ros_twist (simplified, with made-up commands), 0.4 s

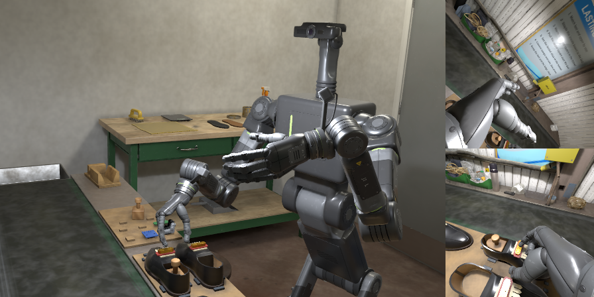R 524 -90 105, 13 49 -86, 96 -26 0, 32, tips 15 14 124, 15 79 126, 6 43 74, -10 40 66, -21 39 59. L 589 213 445, 24 -96 -12, -92 -26 29, 96, tips 15 12 123, 21 -106 124, 4 -106 125, -13 -107 122, -28 -104 102. Base. Camera 1312 908 688, -67 -70 -24, -73 68 4

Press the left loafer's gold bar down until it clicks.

right_twist: {linear: {x: -0.005, y: 0.001, z: -0.031}, angular: {x: 0.00, y: 0.00, z: 0.00}}
right_gripper: {position: 0.032}
right_thumb: {thumb_x: 0.000, thumb_y: 0.000, thumb_z: 0.000}
right_index: {index_x: 0.000, index_y: 0.000, index_z: 0.000}
right_middle: {middle_x: 0.000, middle_y: 0.000, middle_z: 0.000}
right_ring: {ring_x: 0.000, ring_y: 0.000, ring_z: 0.000}
right_little: {little_x: 0.000, little_y: 0.000, little_z: 0.000}
left_twist: {linear: {x: -0.001, y: -0.001, z: 0.000}, angular: {x: 0.00, y: 0.00, z: 0.00}}
left_gripper: {position: 0.096}
left_thumb: {thumb_x: 0.000, thumb_y: 0.000, thumb_z: 0.000}
left_index: {index_x: 0.000, index_y: 0.000, index_z: 0.000}
left_middle: {middle_x: 0.000, middle_y: 0.000, middle_z: 0.000}
left_ring: {ring_x: 0.000, ring_y: 0.000, ring_z: 0.000}
left_little: {little_x: 0.000, little_y: 0.000, little_z: 0.000}
cmd_vel: {linear: {x: 0.000, y: 0.000}, angular: {z: 0.000}}
